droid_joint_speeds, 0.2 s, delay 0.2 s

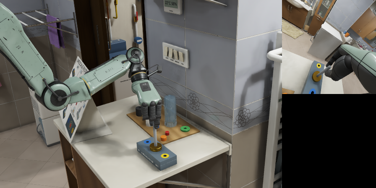R joints -6 17 87 -44 -113 94, 562 -91 155, -2 -9 -100, -20 -97 10, 1, tips 17 41 148, 22 69 151, 8 54 76, -13 52 68. Torso joints 838. Base. Camera 6 -1056 753, 43 81 -39, 87 -49 -7

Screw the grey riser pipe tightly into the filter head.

[0.09, -0.56, 0.73, 0.24, 1.02, -1.40, 0.95, 0.002, -0.019, 0.000, 0.002, 0.021, 0.004, 0.000, 0.000, 0.000, 0.000, 0.000, 0.000, 0.000, 0.000, 0.000, 0.00]
